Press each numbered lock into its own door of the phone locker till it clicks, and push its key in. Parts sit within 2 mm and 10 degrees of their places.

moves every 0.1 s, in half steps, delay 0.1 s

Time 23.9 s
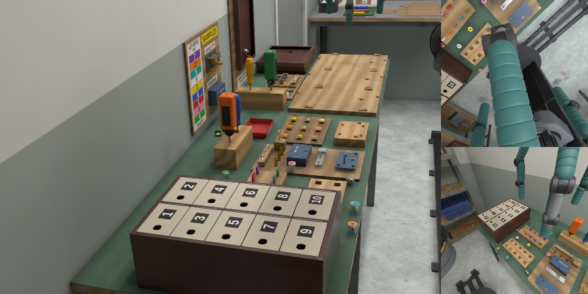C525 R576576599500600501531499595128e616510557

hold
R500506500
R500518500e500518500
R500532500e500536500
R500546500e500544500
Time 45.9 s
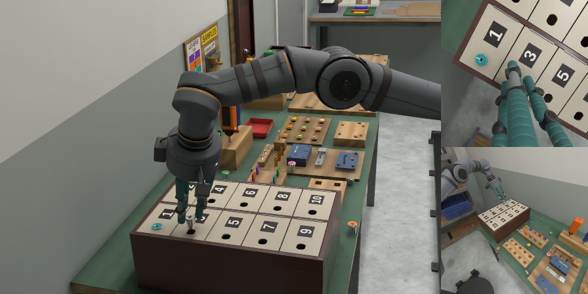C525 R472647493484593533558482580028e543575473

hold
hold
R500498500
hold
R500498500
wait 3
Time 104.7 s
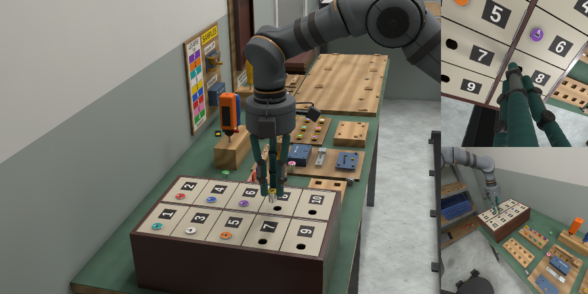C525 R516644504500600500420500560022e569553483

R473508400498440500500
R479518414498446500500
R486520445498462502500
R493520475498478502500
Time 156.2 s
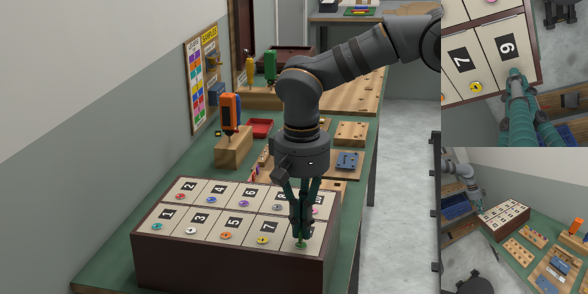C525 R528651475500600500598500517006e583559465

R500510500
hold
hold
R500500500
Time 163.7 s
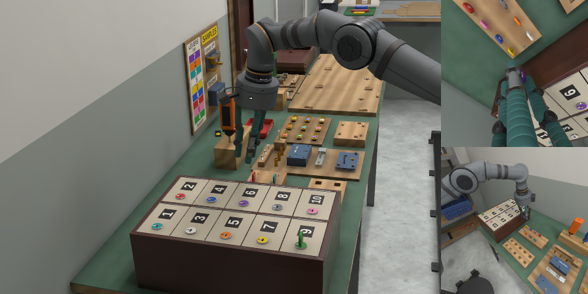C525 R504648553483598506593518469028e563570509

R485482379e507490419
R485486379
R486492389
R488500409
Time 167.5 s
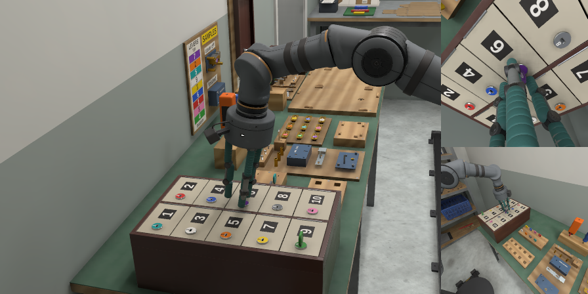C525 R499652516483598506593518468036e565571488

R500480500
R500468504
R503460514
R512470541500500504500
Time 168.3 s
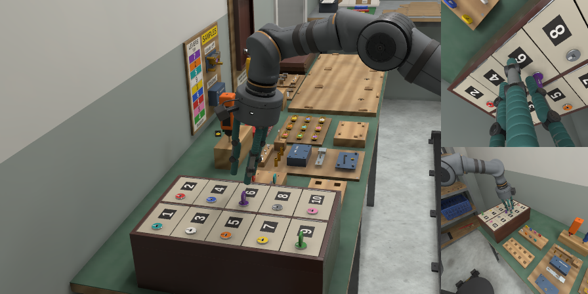C525 R505646535478597507592523469036e571567498

R536538611503500510500e526536560
R536540609503500510500
R536540611503500510500
R538544609503500510500
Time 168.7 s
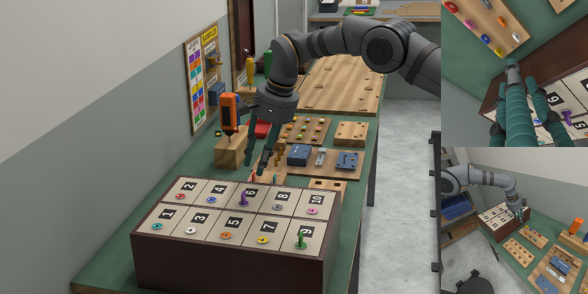C525 R514655559471595509591530470036e575574512

R536546607505500510500
R533552601505500510500
R530558589503500510500e517556561
R521552566503500508500
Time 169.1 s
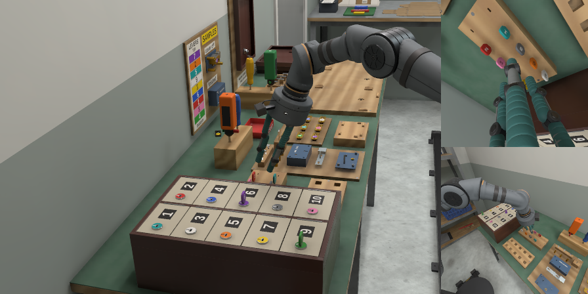C525 R521664579466593511589536471036e578580523

R512538535503500506500
R501520510
hold
hold
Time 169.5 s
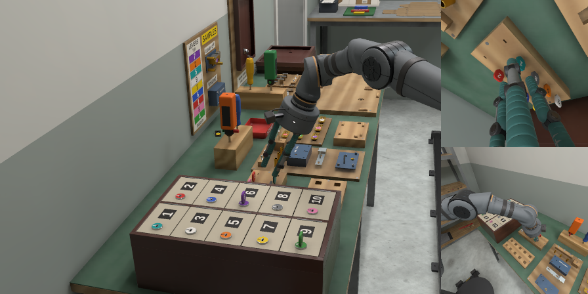C525 R524673588462592512587540472036e580588530

hold
hold
hold
R496506504
R495514509
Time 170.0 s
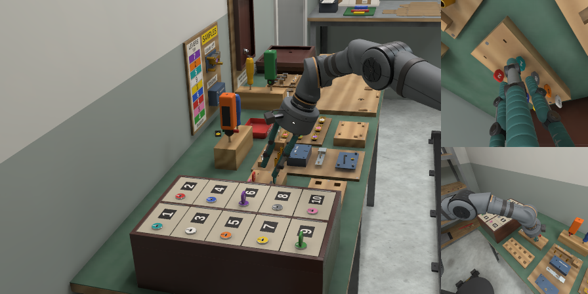C525 R524673589462592512587540472036e579589530

R495524507
R498528502
R500524498
R500516500502500502489
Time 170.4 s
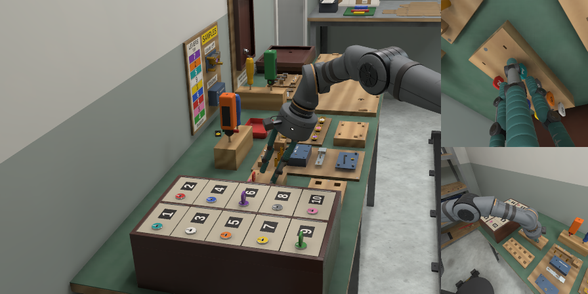C525 R523679589462592512587540472036e579592532

R500508500
hold
hold
hold
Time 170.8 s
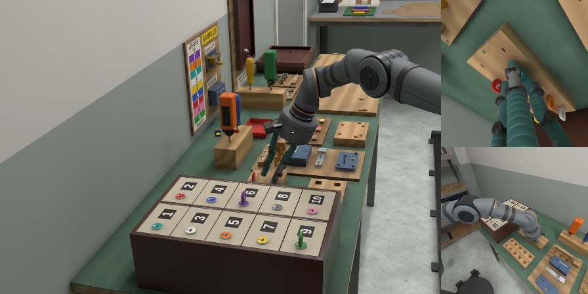C525 R523680589462591513587540472028e579593531

hold
hold
R500500500500500500506
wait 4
R500486500
R500470500
R498444496
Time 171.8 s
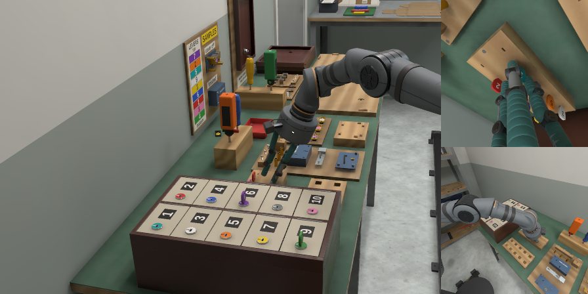C525 R523679589461591513587541472028e579592531

R493422489
R479408470e495446472
R462404450e488448461
R446420427
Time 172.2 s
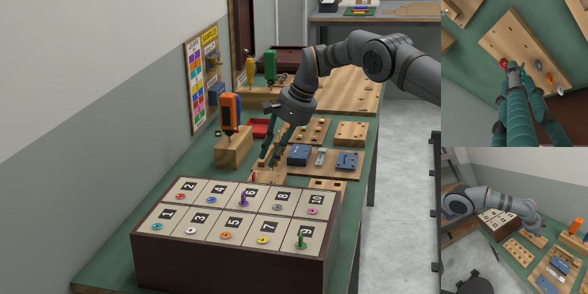C525 R520660585461591513587541472028e579580525

R436440412
R430460405
R427472403498498498500
R425484401
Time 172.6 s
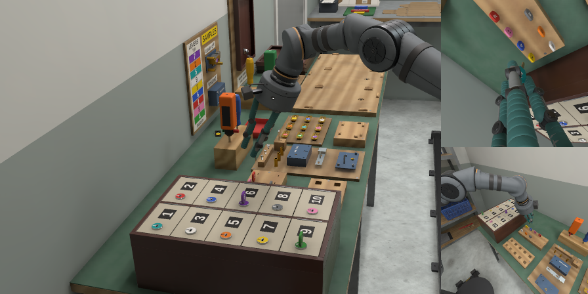C525 R508648569462591513587541472028e574574515

R425490401e466506443
R427490399
R427490397
R425490399
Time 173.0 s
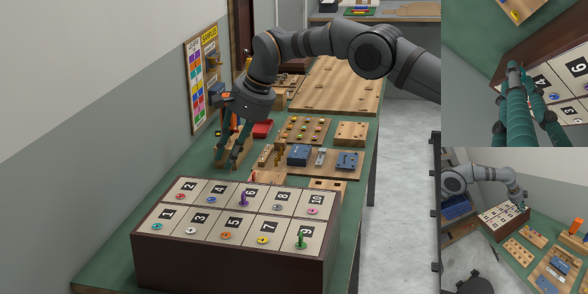C525 R491646547462592512588540472028e566573503

R425492401
R427492403
R427492401
R427494399
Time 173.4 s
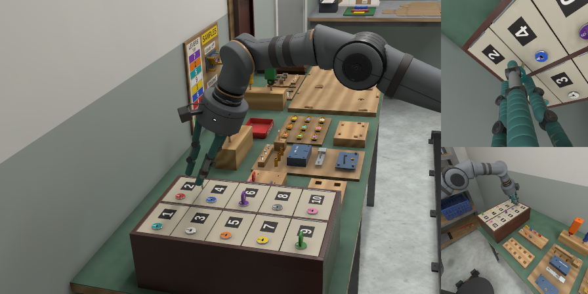C525 R473643522462592512588539472028e554575490

R427496401e444528464
R432502411
R444506424
R464508449
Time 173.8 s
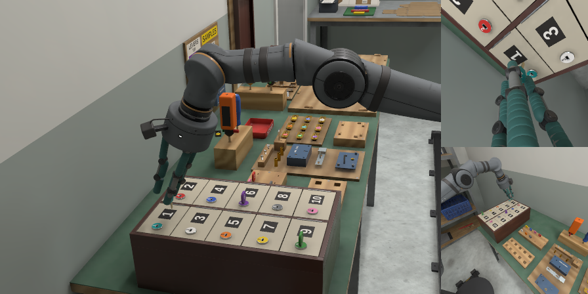C525 R458643503463592513587539472028e542581484

R483508474
R493506491
R498502496500498500500
hold
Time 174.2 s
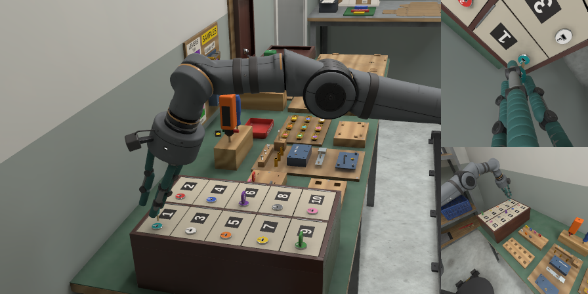C525 R454644498462592512587540472028e540583483

hold
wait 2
R498504500
R496508500
R496510500
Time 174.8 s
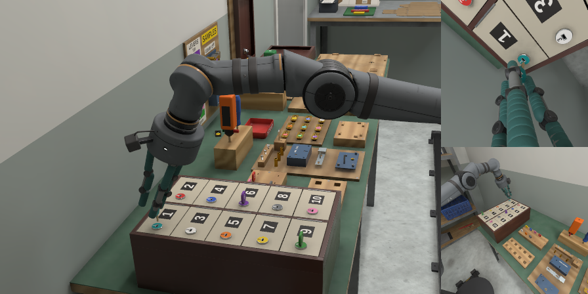C525 R454645497462592512588540473028e540584483

R498512500
R500510498
R500510498
R500510502
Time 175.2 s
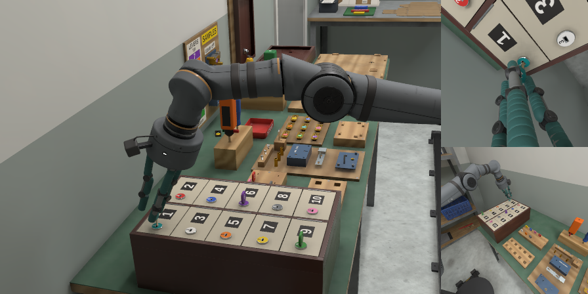C525 R453647497462592512588540473028e540585483

R500512502
R500512500
R500512500
R500510500
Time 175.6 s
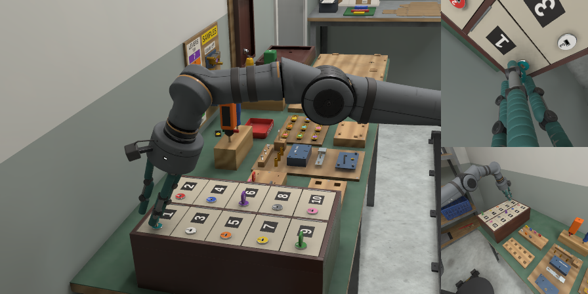C525 R453650498462592512588540473028e540586483

R500510500
hold
hold
hold
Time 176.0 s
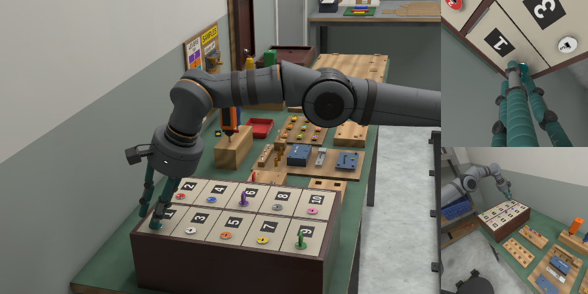C525 R453651497462592512587540473028e540587483

hold
hold
R500504500500500500510
R500504500500500500508
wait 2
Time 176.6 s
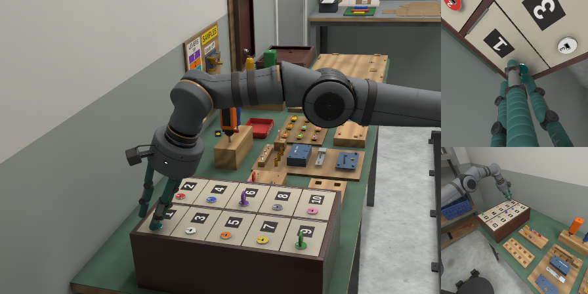C525 R453652497462592512588540473034e540587482

R500496500
R500484500
R500472502
R505458508
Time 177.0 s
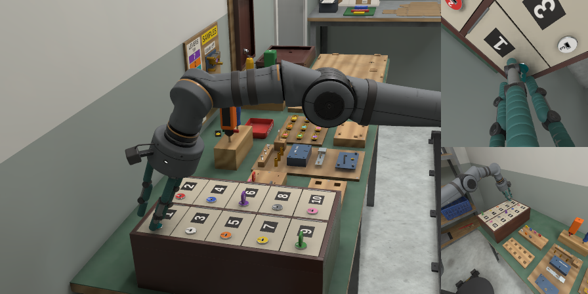C525 R453650497462592512587540473036e540586483

R514456521
R532468553500500498500
R547488581e529476531
R555506599498500498500e538486540
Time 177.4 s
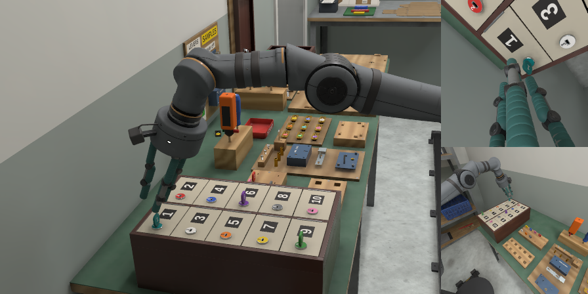C525 R457642503462592512588540473036e543580485

R559516602498500498500e535490547
R561520604500502496500
R559520604
R559520604
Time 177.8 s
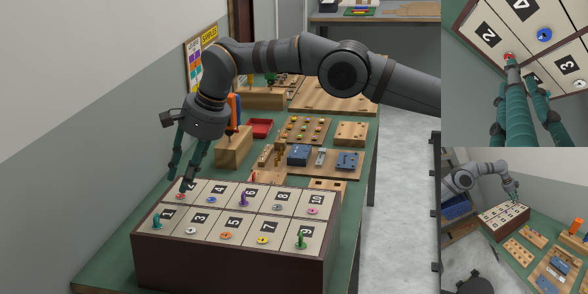C525 R471645528464592511588538472036e553577497

R559518604500500496500
R559518602
R559520604e526506560
R559520602500502498500e524512560
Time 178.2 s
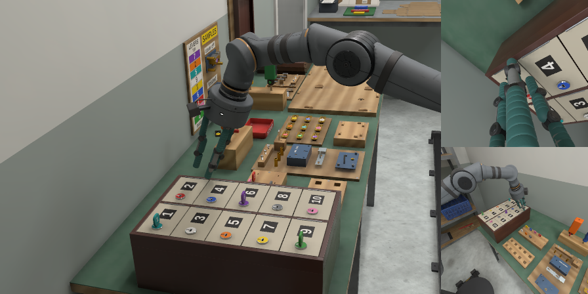C525 R483649548465593511589537472036e557576507

R559518602500502496500
R559518604
R559522604
R559526600500500498500
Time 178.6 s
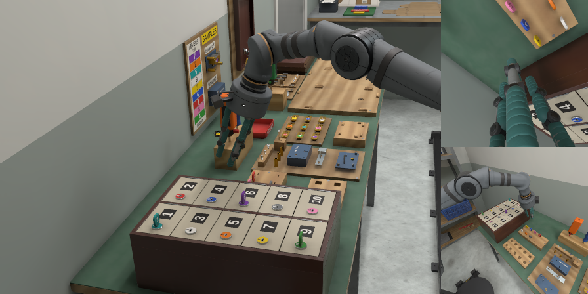C525 R496653570467594511589535471036e562578521

R554538593
R540562572500500498500
R527578547500502498500
R512568523
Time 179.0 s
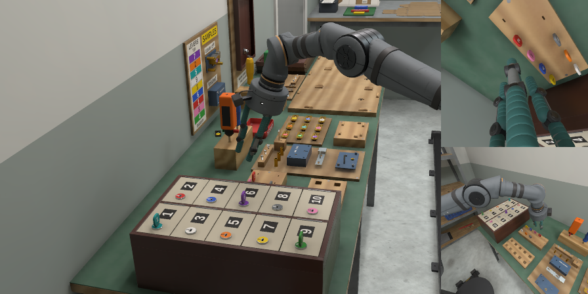C525 R508662590468594510590533471036e566583536

R505546506e499536506
R500522500e498524500
R500506500
hold
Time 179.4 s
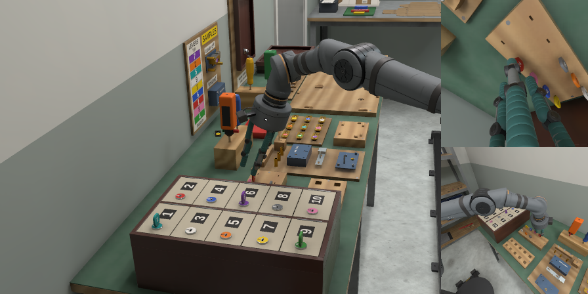C525 R510673593469594510590533471036e566591538

hold
hold
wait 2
R500498500
hold
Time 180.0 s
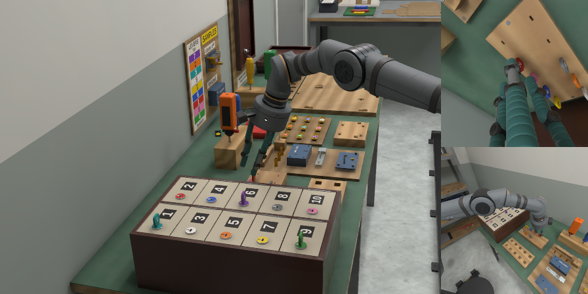C525 R510673593469594510590533471036e566591538

hold
R498502500
R494506505
R493514509
R495522507
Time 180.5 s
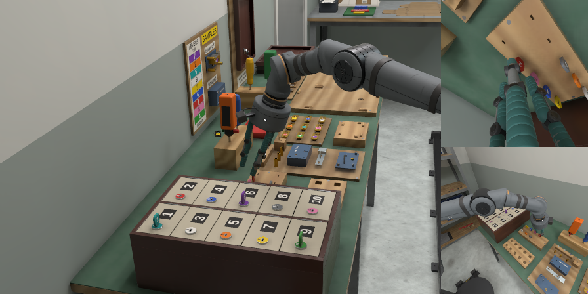C525 R509674593469594510590533471036e565592539

R498528502
R500526498
R500518500500500500489
hold
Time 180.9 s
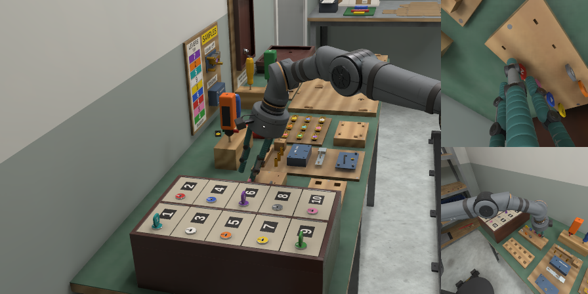C525 R508679594469594510590533471036e565595540

hold
hold
hold
hold
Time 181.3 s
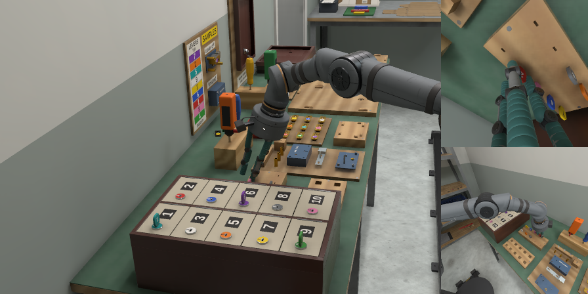C525 R508680594469594510590533471028e565595540

hold
R500500500500500500507
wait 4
R500486500
R500468498
R495440492
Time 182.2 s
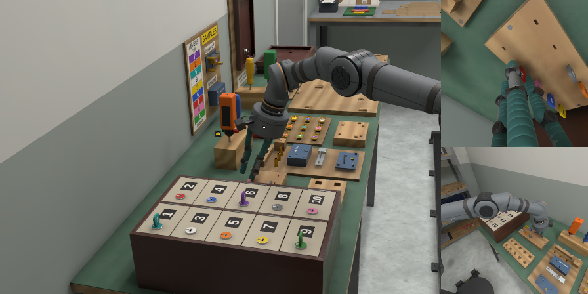C525 R508677594469594510590533471028e565595540

R488420481
R471410455
R452414429500502498500
R440428410500502498500e471466439
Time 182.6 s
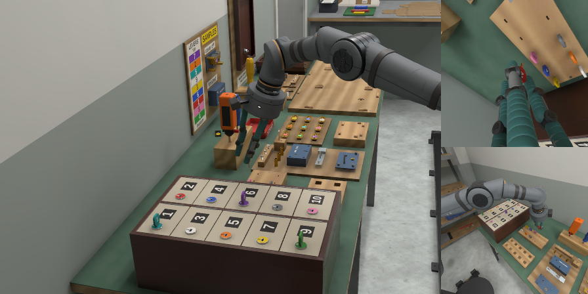C525 R502658585469594511589533470028e563581532

R433444403
R431458401
R431464399500502500500
R430468395
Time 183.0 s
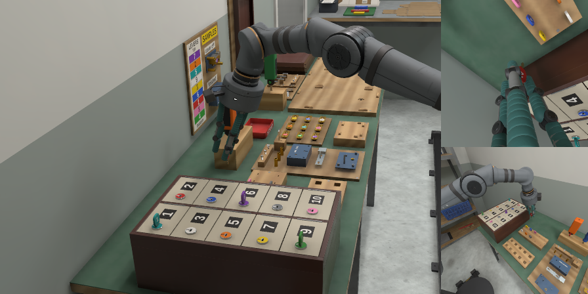C525 R487648564469595511589533469028e556577519

R428470393
R428476395498502500500
R429482399e457512458
R436492406e460524462
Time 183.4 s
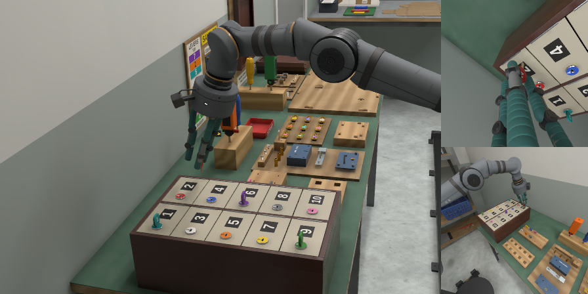C525 R471642540470595511589532468028e547576507

R445504417e463524470
R464512447500500502500
R484518478
R495512494
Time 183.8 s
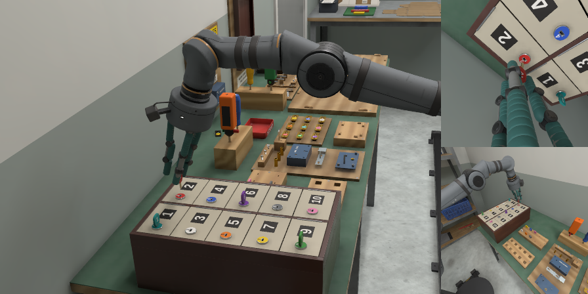C525 R463644528470595512589533467028e542581502

hold
hold
hold
R500504500
R500510500
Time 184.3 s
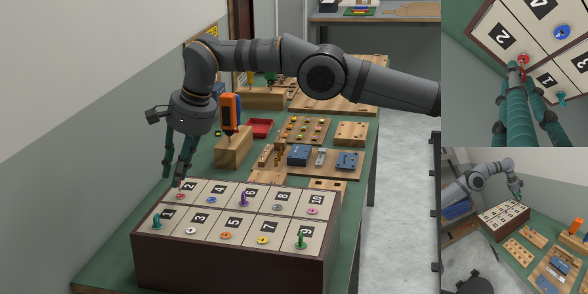C525 R463644528469594511589533467028e542581502

R498512500
R498510500
R500506500
R502504500
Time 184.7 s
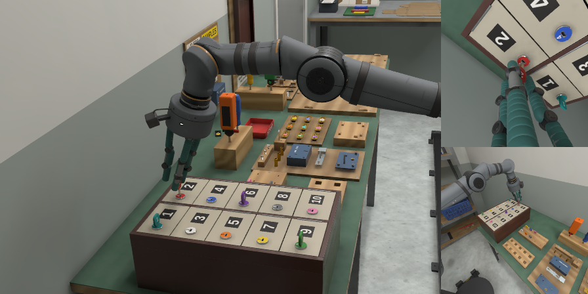C525 R463647528469595511589533467028e541582502

hold
R500504498
R500508500
R500510502
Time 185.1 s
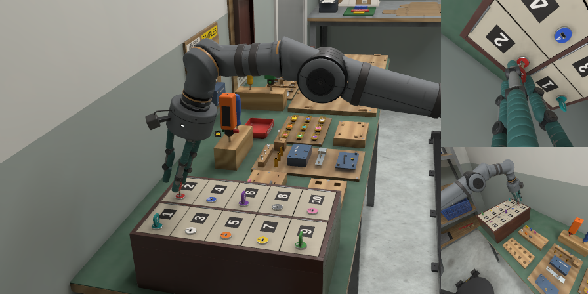C525 R463648528469594511589533467028e542583502

R500510502
R500512500
R500512500
R500510500
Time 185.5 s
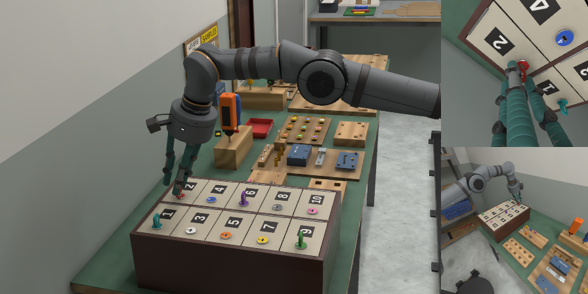C525 R463650528469594511589533467028e542584502

R500508500
hold
R500504500
hold
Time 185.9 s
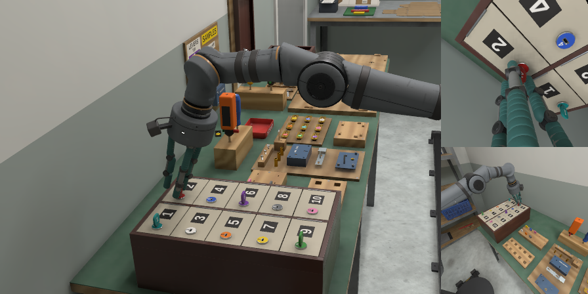C525 R463651528469594511589533467028e542585501

hold
hold
R500504500500500500510
R500504500500500500508
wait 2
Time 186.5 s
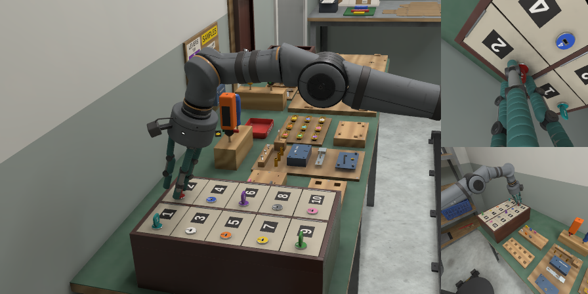C525 R463652528469594511589533467036e542585501

R500492500
R500478500
R504466504500498498500
R513460511500496496500
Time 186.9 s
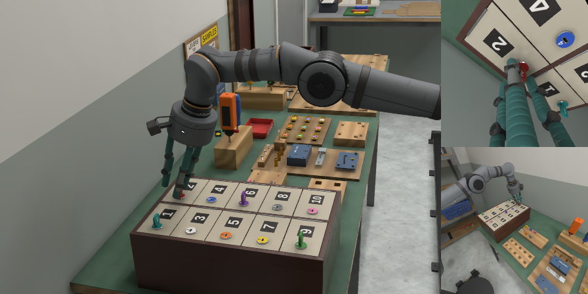C525 R463649528469594511589533468036e542582502

R535470530501492492486
R562492558501484490500
R582512576501480488500
R589524581501478486500
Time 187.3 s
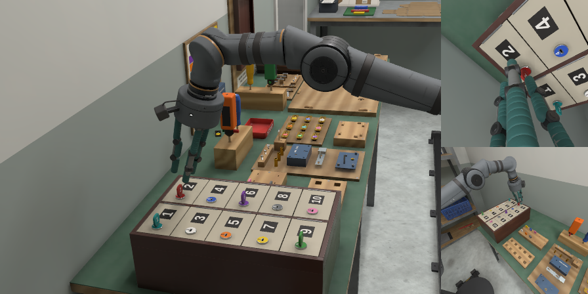C525 R473645538474596510593528476026e548575508

R589532579500478484500e531494545
R589538579500478484500
R589540579500476484500
R589542581498478484500
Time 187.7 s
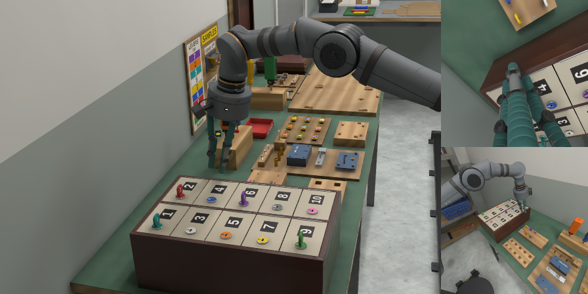C525 R491651552482598506598519490022e553574515

R587544581499478486500
R587546579499478486500
R582550572499478486500
R573558567497478486500
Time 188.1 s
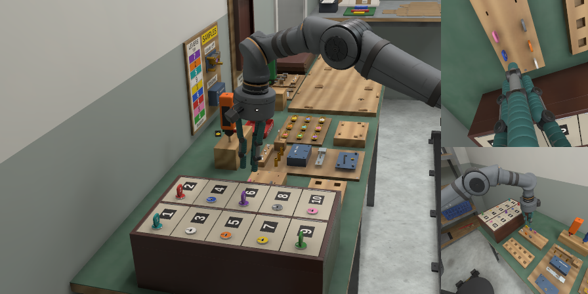C525 R512662572493600502599507509022e559576531

R553552549497484490500
R529540525499490494500
R509522507500494496500
hold
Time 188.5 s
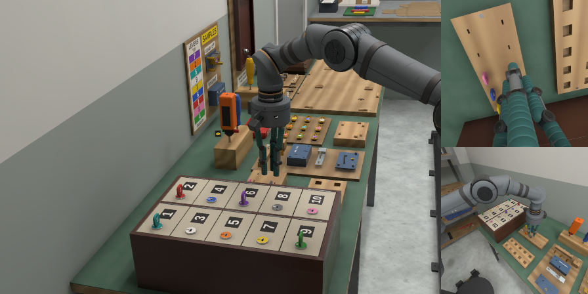C525 R522671581499600500598501520022e560580538

R500500502
hold
hold
R498512498
